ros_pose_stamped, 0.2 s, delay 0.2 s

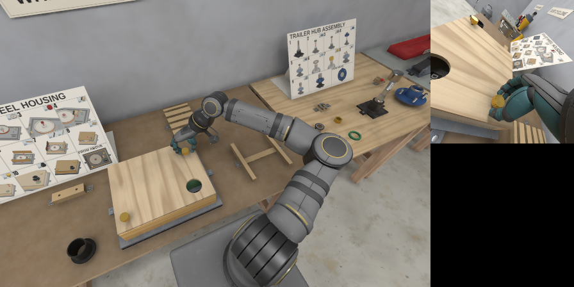R 450 39 905, 0 -1 -100, 35 94 -1, 30, tips 13 18 105, 18 61 106, 3 60 105. Base. Camera 9 126 1484, 57 -26 -78, -41 -91 0
pose: {position: {x: 0.4497, y: 0.0386, z: 0.9052}, orientation: {x: -0.177, y: -0.984, z: 0.005, w: 0.001}}
gripper: {position: 0.0300}
thumb: {thumb_x: 0.0128, thumb_y: 0.0178, thumb_z: 0.1046}
index: {index_x: 0.0182, index_y: 0.0606, index_z: 0.1056}
middle: {middle_x: 0.0035, middle_y: 0.0602, middle_z: 0.1049}
base: {forward: 0.0000, left: 0.0000, turn_left: 0.000}

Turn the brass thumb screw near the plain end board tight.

pose: {position: {x: 0.4494, y: 0.0390, z: 0.9046}, orientation: {x: 0.348, y: -0.937, z: 0.002, w: -0.001}}
gripper: {position: 0.0301}
thumb: {thumb_x: 0.0128, thumb_y: 0.0175, thumb_z: 0.1046}
index: {index_x: 0.0181, index_y: 0.0607, index_z: 0.1056}
base: {forward: 0.0000, left: -0.0002, turn_left: 0.000}
